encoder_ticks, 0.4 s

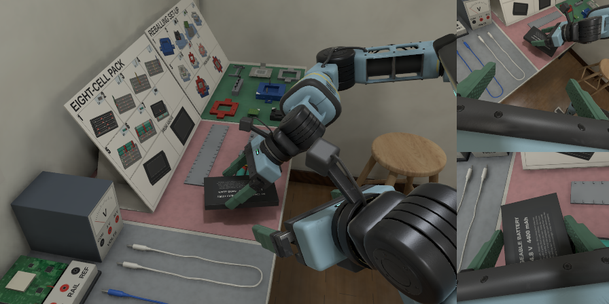R joints 112 8 -88 91 -143 74 72, 615 73 61, 68 20 -71, 28 -96 0, 93. L joints 57 73 12 116 -67 80 -15, 460 350 272, 45 -67 -59, -79 -61 9, 110. Torso joints 320. Base. Camera 468 725 634, 18 -79 -58, -98 -21 -2
3321,2138,1048,3084,420,2894,2872,93,2691,2876,2187,3365,1287,2962,1875,110,320,0,0,2048

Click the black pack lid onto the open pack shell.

3332,2270,1044,3166,520,2730,2665,83,2691,2876,2186,3365,1287,2962,1875,110,320,0,0,2048
